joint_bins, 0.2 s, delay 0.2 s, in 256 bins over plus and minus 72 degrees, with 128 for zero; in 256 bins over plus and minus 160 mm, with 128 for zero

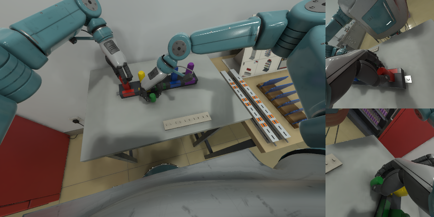R joints 109 35 -107 105 112 -43 -35, 469 -44 37, 0 0 -100, -6 100 0, 22, tips 16 29 124, 24 65 125, 6 65 125. L joints 103 6 -88 43 123 -103 -106, 553 60 93, 0 0 -100, 84 54 0, 22, tips 23 -28 124, 25 -66 126, 5 -62 124. Torso joints 188. Base. Camera 186 -17 423, 48 -12 -87, -25 -97 0

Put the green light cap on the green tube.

130 117 135 98 141 94 91 18 128 128 128 128 128 128 128 128 128 129 129 128 130 128 128 129 81 127 131 128 128 125 128 128 125 128 128 128 128 128
